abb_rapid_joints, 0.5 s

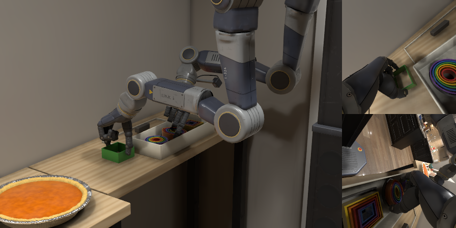R joints -2 16 -9 75 44 -93 -123, 416 -27 39, 28 22 -94, -62 78 0, 51, tips 15 2 125, 15 92 125, 7 44 69, -10 42 60, -22 40 55. L joints -26 1 23 93 0 -56 0, 476 176 33, 0 0 -100, -100 5 0, 42, tips 15 -8 125, 15 -85 125, 6 -44 71, -10 -40 63, -21 -39 57. Torso joints 744. Base. Camera -519 1290 611, 56 -77 -31, -81 -58 -1
T_ROB_R: MoveAbsJ [-2.0,16.3,-9.4,75.4,44.3,-92.6,-122.8], vmax, fine, tool0;
T_ROB_R: g_MoveTo 50.9;
T_ROB_R: Set_thumb [15.0,2.1,124.7];
T_ROB_R: Set_index [14.8,91.9,125.4];
T_ROB_R: Set_middle [6.6,44.0,68.5];
T_ROB_R: Set_ring [-10.0,41.7,59.7];
T_ROB_R: Set_little [-22.0,40.1,54.5];
T_ROB_L: MoveAbsJ [-25.9,0.7,23.5,92.5,0.1,-56.3,-0.5], vmax, fine, tool0;
T_ROB_L: g_MoveTo 41.6;
T_ROB_L: Set_thumb [14.9,-7.8,124.5];
T_ROB_L: Set_index [15.2,-85.2,125.5];
T_ROB_L: Set_middle [6.5,-43.7,71.1];
T_ROB_L: Set_ring [-9.8,-40.2,62.7];
T_ROB_L: Set_little [-20.7,-39.0,57.0];
Set_torso [744.3];
Set_base [0.0,0.0,0.0];

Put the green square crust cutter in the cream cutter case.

T_ROB_R: MoveAbsJ [-0.2,16.4,-7.1,89.3,43.9,-100.1,-108.1], vmax, fine, tool0;
T_ROB_R: g_MoveTo 51.6;
T_ROB_R: Set_thumb [15.0,1.6,124.6];
T_ROB_R: Set_index [14.8,92.1,125.4];
T_ROB_R: Set_middle [6.6,44.0,73.5];
T_ROB_R: Set_ring [-9.9,41.0,63.4];
T_ROB_R: Set_little [-21.0,39.7,58.4];
T_ROB_L: MoveAbsJ [-26.4,3.0,22.2,101.0,-1.8,-66.8,1.2], vmax, fine, tool0;
T_ROB_L: g_MoveTo 26.8;
T_ROB_L: Set_thumb [15.9,-19.6,123.5];
T_ROB_L: Set_index [16.2,-73.2,124.4];
T_ROB_L: Set_middle [6.5,-43.8,66.0];
T_ROB_L: Set_ring [-9.7,-40.1,57.9];
T_ROB_L: Set_little [-20.6,-39.1,53.2];
